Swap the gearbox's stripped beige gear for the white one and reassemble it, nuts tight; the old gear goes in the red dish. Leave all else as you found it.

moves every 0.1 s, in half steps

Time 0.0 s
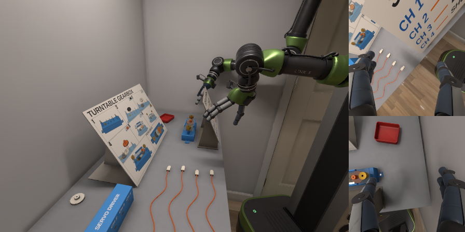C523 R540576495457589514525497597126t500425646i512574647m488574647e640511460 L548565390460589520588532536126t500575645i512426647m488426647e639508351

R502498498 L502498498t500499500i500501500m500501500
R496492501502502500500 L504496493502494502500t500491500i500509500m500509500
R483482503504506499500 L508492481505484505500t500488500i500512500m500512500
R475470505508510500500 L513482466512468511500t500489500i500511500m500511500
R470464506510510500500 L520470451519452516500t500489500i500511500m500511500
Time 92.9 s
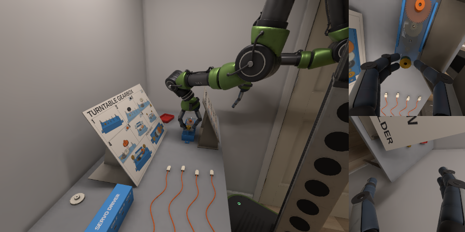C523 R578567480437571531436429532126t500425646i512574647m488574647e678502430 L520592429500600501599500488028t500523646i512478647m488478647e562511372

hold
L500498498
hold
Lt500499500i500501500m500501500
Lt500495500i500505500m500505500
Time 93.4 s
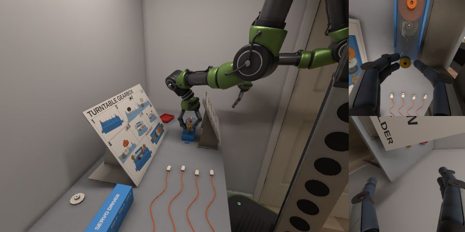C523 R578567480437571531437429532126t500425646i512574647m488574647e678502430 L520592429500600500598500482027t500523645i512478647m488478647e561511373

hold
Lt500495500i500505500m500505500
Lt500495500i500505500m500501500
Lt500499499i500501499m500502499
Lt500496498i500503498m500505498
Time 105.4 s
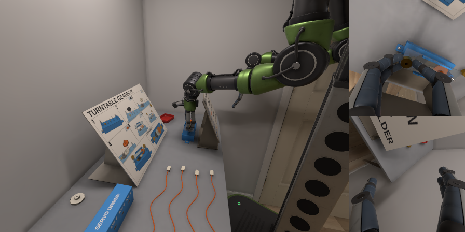C523 R578567480437571531437429532126t500425646i512574647m488574647e678502430 L519591429500600499494501600020t500520645i512483646m488483646e580510354

L504500501502628500500t500502500i500496500m500496500
L502498500502636500500
L502498500500640498500t500501500i500497500
L502498498500640498500t500502500m500498500
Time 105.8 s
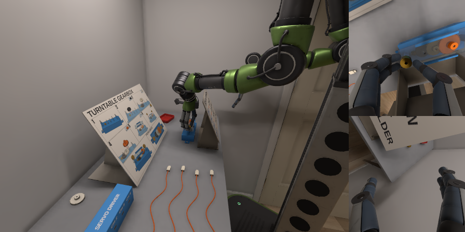C523 R578567480437571531437429531126t500425646i512574647m488574647e678502430 L520592429499600500567501574025t500521645i512479646m488479646e573511362

L502498498498640498500i500498500
L501498496498640498500t500502500
L501498496498640500500
L501498496498612498500
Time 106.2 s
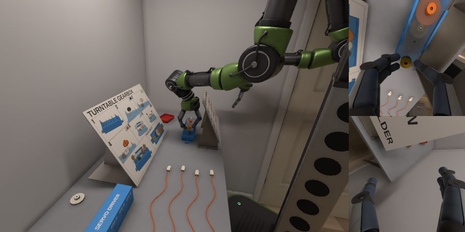C523 R578567480437571531436429532126t500425646i512574647m488574647e678502430 L520592429499600501599501511028t500523645i512478646m488478646e563511370

L502498498498568498500
hold
hold
hold
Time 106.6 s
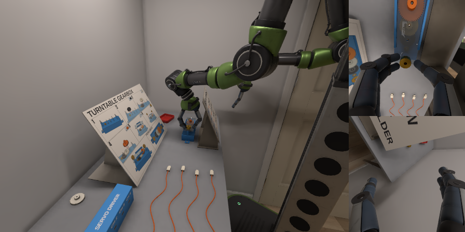C523 R578567480437571531436429532126t500425646i512574647m488574647e678502430 L520591429500600500598500482028t500523645i512478646m488478646e561511373

hold
Lt500492500i500508500m500508500
Lt500498500i500501500m500501500
Lt500494498i500504499m500504499
Lt500496500i500499500m500504500
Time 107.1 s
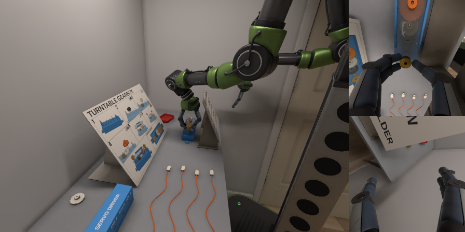C523 R578567480437571531437429532126t500425646i512574647m488574647e678502430 L520591429500600500598500482021t500519645i512481646m488481646e561511373

Lt500497501m500504501
Lt500501502m500503501
Lt500499499i500502500m500501499
Lt500494497i500505499m500504498
Lt500493496i500507498m500505497
Lt500496498i500504498m500504498
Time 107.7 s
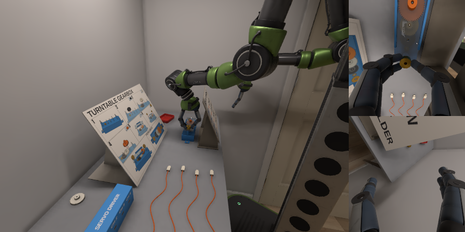C523 R578567480437571531436429532126t500425646i512574647m488574647e678502430 L520591429500600500598500482016t500516644i512482646m488484646e561511373

L500498498500476502500t500496498i500504498m500504498
L500498500500438502500t500495499i500504499
L500498500500404502500t500494498i500505499m500505499
L500498500500388500500t500493498
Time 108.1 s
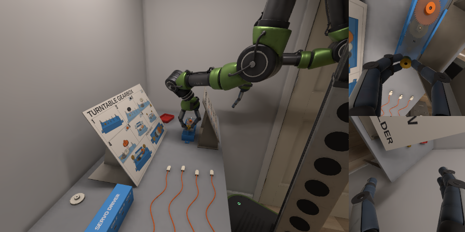C523 R578567480437571531437429532126t500425646i512574647m488574647e678502430 L520592429499600499598501518016t500516644i512483646m488484646e563511371

L500498500502382500500i500504499
L500498500502382500500t500492497i500505498m500505498
L500498500502380500500t500491497i500506498m500506498
L500498500502382500500t500490496i500507497m500507497
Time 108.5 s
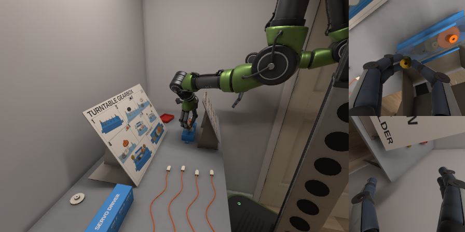C523 R578567480437571531437429532126t500425646i512574647m488574647e678502430 L519591429500600499564501577015t500516644i512483646m488485646e570512364

L498498500502382500500i500507498
L498498500502382502500i500508498m500508498
L498498498500382502500t500490496
L498498498500384502500m500507498
